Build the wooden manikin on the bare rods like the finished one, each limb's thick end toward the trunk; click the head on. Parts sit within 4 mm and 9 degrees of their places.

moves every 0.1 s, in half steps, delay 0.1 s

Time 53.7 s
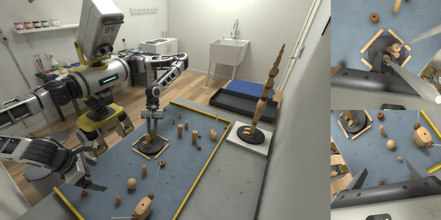C534 R440629336541587528557500418110e347580336 L480642404496588453400500509021e522573487

L500500500500500500508
hold
hold
hold
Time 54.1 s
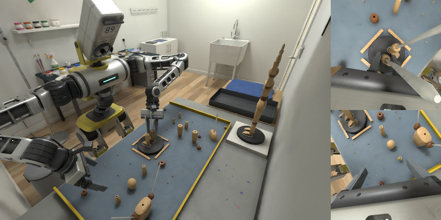C534 R440629336541587528557500418110e347580336 L480642404496588453400500509029e522573487

hold
R516504508502500500460 L502484510
R536508520501498498460 L502466518
R558512533501498498460 L505452528
R575516545503498497468 L511444536500502500500
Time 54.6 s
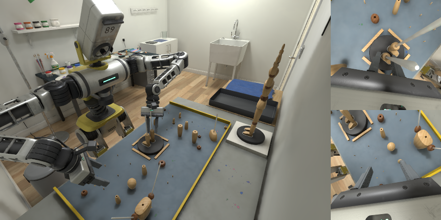C534 R445630339542586529558500418056e353581333 L481637407496588453400500509029e521569492

R587520551503498495500 L534456547500506500500
R592522554503498495500e584510475 L558474558500510500500
R592520555503498495500e588510480 L572488565498514500500
R594518555503498495500e589512486 L577496563496516501500
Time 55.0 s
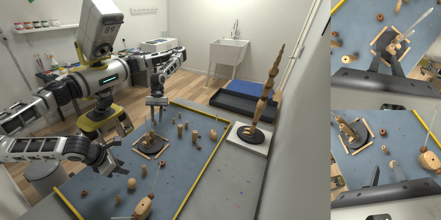C534 R464634350543584532559501419038e371584328 L490629418494588453401500514029e518569514

R592520555503498495500e593516493 L574500558498514500500
R594522553503498495500e593514500 L564500550500512500500
R594522553505498495500 L548500537500510500500
R594520553504498493500 L533500525498508500500
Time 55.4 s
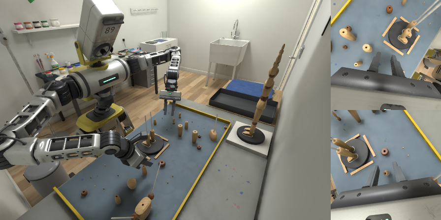C534 R485639362545582535561501421038e393587328 L505628430488587452403500524029e512573529

R592520554 L515502513
R592520554503500495500
R594520553503498495500
R594522553502498493500
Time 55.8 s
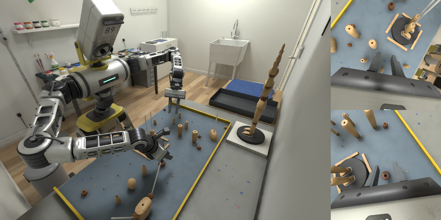C534 R506643374548579538562501421038e413592334 L508628432487587452404500526029e511573531

R594522553502498493500
R591520552503498495500
R584518549503498495500
R577516543503500495500
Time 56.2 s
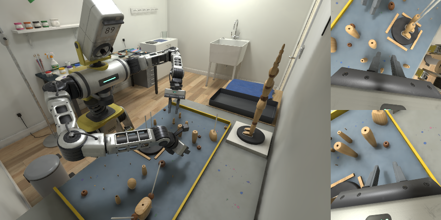C534 R526648386550576541563500423038e431597347 L508628432487587452404500526029e511573531

R557512531503500495500
R538508519
R518504508
R507502502
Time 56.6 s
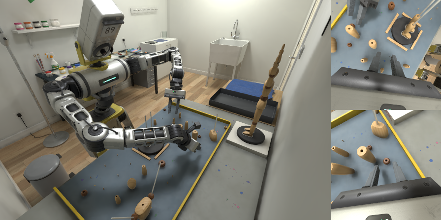C534 R537650393551574543564500423038e439599356 L508628432487587452404500526029e511573531

hold
hold
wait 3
R510514508
R520528516
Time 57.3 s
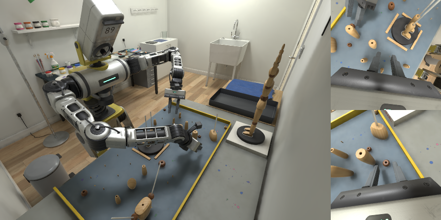C534 R538651393552574542564500423038e440600357 L508628432487587452404500526029e511573531

R523532519
R520526516
R511516510
hold
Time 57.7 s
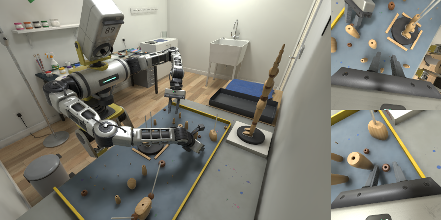C534 R542657396551574543564500423038e444603364 L508628432487587452404500526029e511573531

hold
R500498498500500500462
hold
R500500500
hold
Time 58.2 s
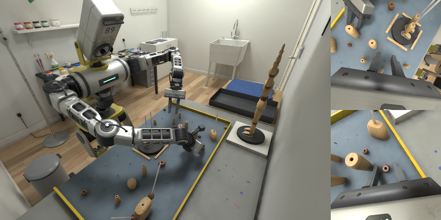C534 R542657396551574543564500423037e444603364 L508628432487587452404500526029e511573531

hold
hold
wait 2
R500482500
R498464499
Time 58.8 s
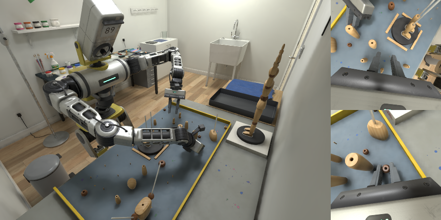C534 R542657396551574543564500423021e444602364 L508628432487587452404500526029e511573531

R480444493
R460434487
R444426483e456452429
R436426483
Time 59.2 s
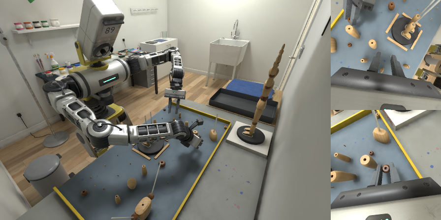C534 R536644394552574542563500423021e437594351 L508628432487587452404500526029e511573531

R432426482
R430426482
R428426485
R427430487
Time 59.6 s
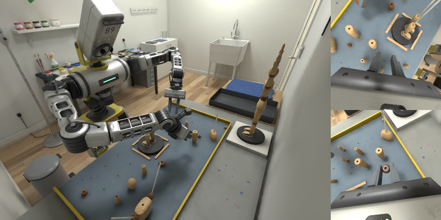C534 R521628391552574542563499423021e424584339 L508628432487587452404500526029e511573531

R423434490
R417438496
R412446503
R409452506
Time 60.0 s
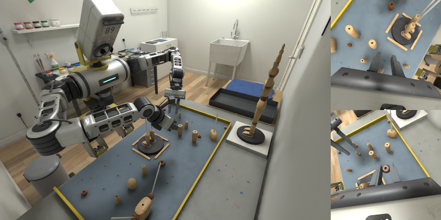C534 R504614389552574542563500423021e410578331 L508628432487587452404500526029e511573531

R408460512
R405468517e430478484
R412474520
R423482521
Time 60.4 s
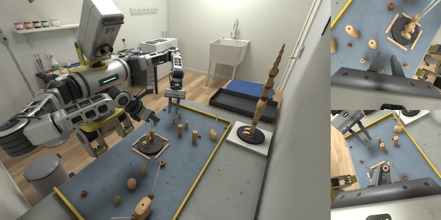C534 R483605392552574542563499423021e394573328 L508629432487587452404500526029e511574531

R442488516
R462494512
R481498507
hold
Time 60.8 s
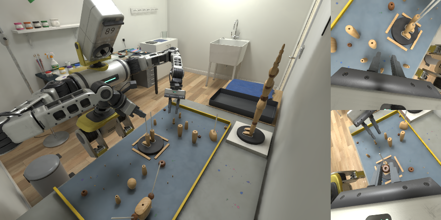C534 R472603395552574542564500423021e388573327 L508628432487587452404500526029e511574531

hold
hold
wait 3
R502500501
R505500503
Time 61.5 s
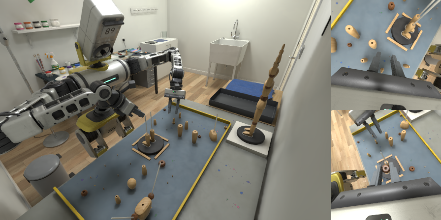C534 R472603396551574543564500423021e388573327 L508628432487587452404500526029e511574531

R507502504
R508502506
R508502506498500500500
R508500506
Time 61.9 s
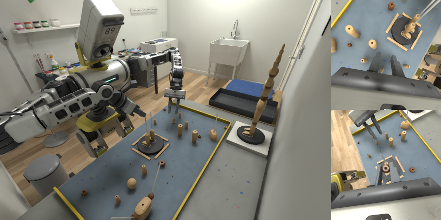C534 R473604397551575542564500423021e391573327 L508628432487587452404500526029e511574531

R508500506
R508502506
R508502506499500502500
R508502506
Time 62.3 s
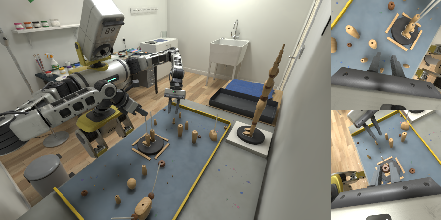C534 R475604398551575542564500423021e394572328 L508628432487587452404500526029e511574531

R507504504
R504508501
R502510501
R500510502
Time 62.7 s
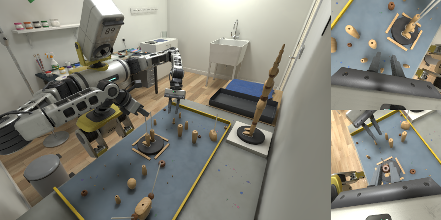C534 R476605399550576541564500423021e395572328 L508628432487587452404500526029e511574531

R500510500
R500510498
R500508498
hold
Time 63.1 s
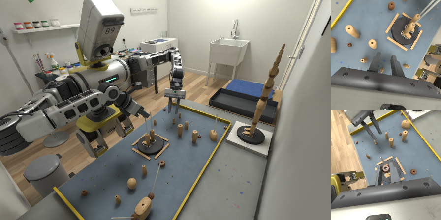C534 R476607399550576542564500423021e395573328 L508628432487587452404500526029e511574531

hold
hold
R500518498500500500508
R500538498
R500560498
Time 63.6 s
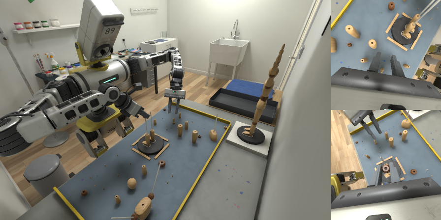C534 R476610399550576542564500423021e395575328 L508628432487587452404500526029e511574531

R500576498e500530498
R500584498e500532500 Le500492500
R500578498e500536502
R500560500500500500508e500526500
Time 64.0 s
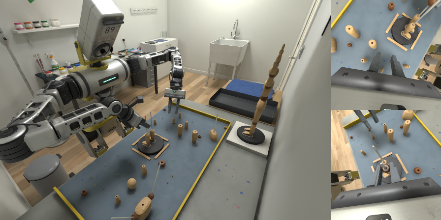C534 R476627399550576542564500423022e395583328 L508629432487587452404500526029e511573530

R500540500e500514500
R500520500e500508500
Re500504500
hold
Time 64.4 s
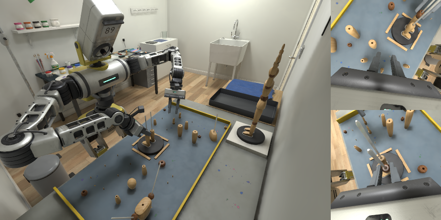C534 R476634399550576542564500423022e395585328 L508628432487587452404500526029e511573530

hold
hold
hold
R500500500500500500510
R500500500500500500508
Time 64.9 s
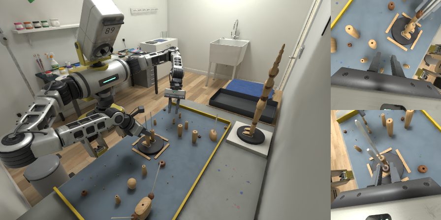C534 R476634399550576542564500423032e395585328 L508628432487587452404500526029e511573530

hold
hold
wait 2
R492486494
R481474482498500500500
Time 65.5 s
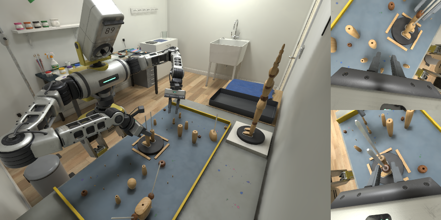C534 R476633398550576542564500423030e394585328 L508629432487587452404500526029e511573530

R474466463495502505500
R474466445494506510500
R481484433489508515500
R491504432486510518500
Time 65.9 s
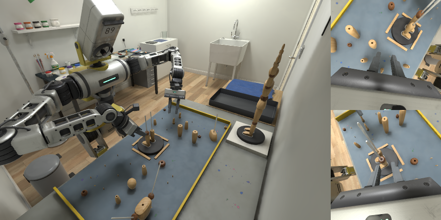C534 R470627387546581536561500421030e385580327 L508628432487587452404500526029e511573530

R499510447489508515500
R500508465492506510500
R498504482
hold
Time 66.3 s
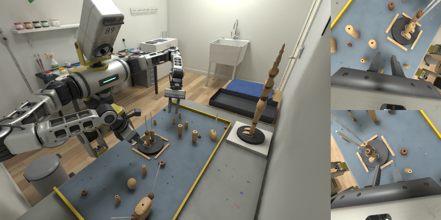C534 R470628379541586529557500418030e385579327 L508628432487587452404500526029e511573530

R500500500
hold
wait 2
B495500500
B483500500
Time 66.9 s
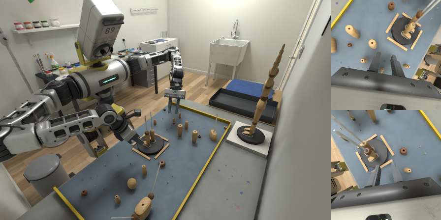C534 R470629379541587529557500418030e384579327 L507629433487587452404500526029e510573531

B468500500
B458500500
B458500500
B468500501
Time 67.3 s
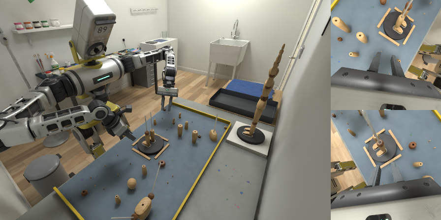C534 R456628389541586529557500418030e371579336 L494628442487587452404500526029e497573540

B484500501
hold
hold
hold
